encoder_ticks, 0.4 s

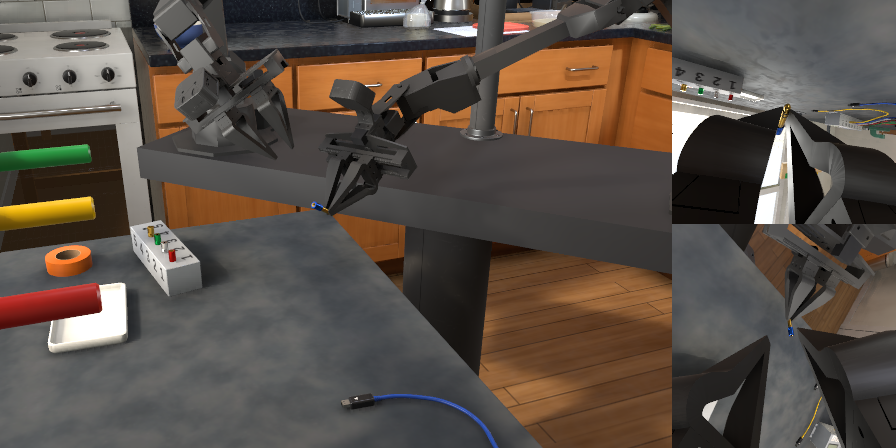R joints 29 28 73 37 77 7, 439 -119 171, -23 54 -81, -17 80 58, 27. L joints 68 43 74 -68 46 91, 419 -52 94, 81 -22 -55, 30 95 7, 5. Camera 1178 315 433, -83 -39 -40, -43 90 0
2384,2371,2878,2465,2925,2131,27,2820,2535,2887,1271,2570,3086,5

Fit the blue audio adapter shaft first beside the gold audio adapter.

2378,2443,2818,2505,2944,2108,27,2826,2524,2898,1208,2508,3073,0
